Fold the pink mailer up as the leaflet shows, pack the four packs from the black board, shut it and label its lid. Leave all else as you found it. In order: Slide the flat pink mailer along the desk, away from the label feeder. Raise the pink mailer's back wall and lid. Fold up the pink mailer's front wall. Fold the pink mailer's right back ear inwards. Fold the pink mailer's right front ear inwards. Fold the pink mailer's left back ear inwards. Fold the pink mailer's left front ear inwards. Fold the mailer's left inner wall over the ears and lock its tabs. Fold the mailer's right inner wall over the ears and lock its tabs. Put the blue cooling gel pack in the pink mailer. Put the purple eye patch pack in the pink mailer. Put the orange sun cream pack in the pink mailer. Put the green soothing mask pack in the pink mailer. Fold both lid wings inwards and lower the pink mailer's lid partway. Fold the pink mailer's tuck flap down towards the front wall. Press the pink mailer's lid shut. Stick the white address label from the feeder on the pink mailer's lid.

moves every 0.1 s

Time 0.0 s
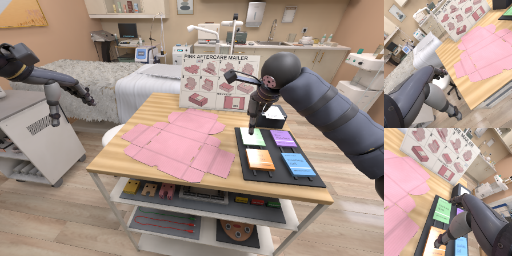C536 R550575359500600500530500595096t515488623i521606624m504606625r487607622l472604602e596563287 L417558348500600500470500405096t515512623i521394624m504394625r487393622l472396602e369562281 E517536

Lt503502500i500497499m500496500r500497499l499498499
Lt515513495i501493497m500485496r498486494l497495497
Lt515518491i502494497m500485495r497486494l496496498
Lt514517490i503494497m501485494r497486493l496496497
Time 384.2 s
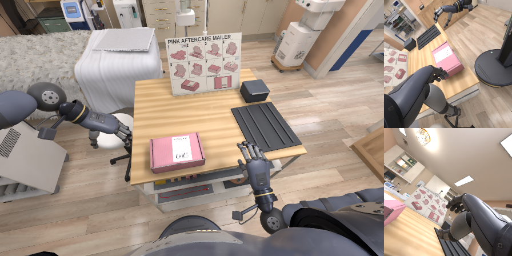C554 R545633313485547587492412546060t515509624i521584626m504584625r487585622l473587609e624592264 L429621319487598489403485481088t515505624i521401625m504401625r488401622l472402605e366552262 E492554

done
